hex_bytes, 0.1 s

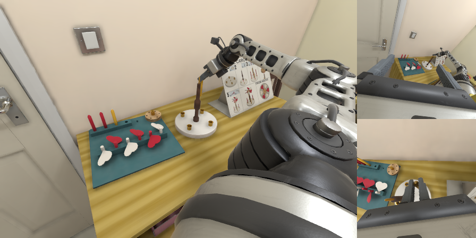R 105 271 671, -52 73 44, 64 0 77, 12. L -346 -13 -64, 9 17 98, 98 -20 -5, 110. Base. Head -58 37. Camera 486, 0 60 80, 100 0 0

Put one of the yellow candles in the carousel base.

77481D86C8438087D1E96800800800800800800000800800800800800
